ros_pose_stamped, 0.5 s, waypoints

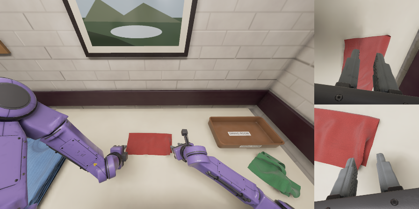R 428 -106 88, 57 22 -79, 35 -94 0, 34. L 419 186 72, 68 -3 -74, 74 2 68, 26. Base. Head 0 43. Camera 133 0 687, 73 0 -68, 0 -100 0
right_pose: {position: {x: 0.4282, y: -0.1057, z: 0.0880}, orientation: {x: -0.931, y: -0.167, z: -0.318, w: 0.059}}
right_gripper: {position: 0.0344}
left_pose: {position: {x: 0.4192, y: 0.1858, z: 0.0715}, orientation: {x: 0.657, y: 0.661, z: 0.245, w: 0.268}}
left_gripper: {position: 0.0258}
base: {forward: 0.0000, left: 0.0000, turn_left: 0.000}
head: {pan: -0.001, tilt: 0.750}

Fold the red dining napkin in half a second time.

right_pose: {position: {x: 0.4322, y: -0.1132, z: 0.1123}, orientation: {x: -0.967, y: 0.003, z: -0.245, w: 0.071}}
left_pose: {position: {x: 0.4234, y: 0.2042, z: 0.0958}, orientation: {x: 0.683, y: 0.668, z: 0.156, w: 0.252}}
